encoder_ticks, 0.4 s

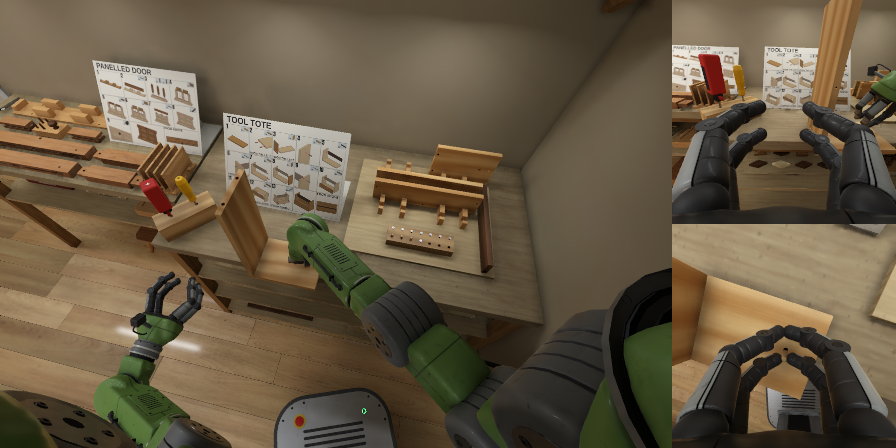R joints -27 -3 64 13 13 -65 138, 549 27 838, 30 8 -95, -1 -100 -9, 0, tips 18 -6 146, 18 7 146, -18 10 146, -18 -10 146. L joints 58 -29 48 43 123 -95 0, 456 331 939, 94 -35 -2, -35 -94 1, 40, tips 19 28 146, 18 -28 147, -18 -28 146, -18 28 147. Torso joints 829. Base. Camera 103 -7 1663, 55 -8 -83, -13 -99 0
1737,2019,2773,2191,2199,1306,3620,0,18,-6,146,18,7,146,-18,10,146,-18,-10,146,2705,1722,2592,2536,3448,971,2053,40,19,28,146,18,-28,147,-18,-28,146,-18,28,147,829,0,0,2048

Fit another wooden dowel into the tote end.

1738,2027,2762,2189,2197,1311,3617,0,19,-4,145,18,4,144,-18,5,144,-18,-5,144,2705,1722,2592,2536,3448,971,2053,40,19,28,147,18,-28,147,-18,-28,147,-18,28,147,829,0,0,2048
